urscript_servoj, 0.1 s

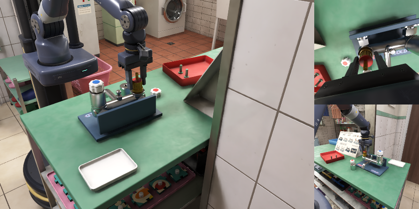R joints -11 47 66 0 67 -170, 595 102 118, 0 0 -100, 1 -100 0, 46. Torso joints 525. Base. Camera 1280 -358 552, -66 53 -54, 63 78 1
servoj([-0.1851, 0.8201, 1.1508, 0.0060, 1.1721, -2.9732])
rq_move(148)
set_torso([0.525])
set_base([0.000, 0.000, 0.0000])

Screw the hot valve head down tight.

servoj([-0.1844, 0.8187, 1.1528, 0.0076, 1.1686, -2.9745])
rq_move(241)
set_base([0.000, 0.000, -0.0001])
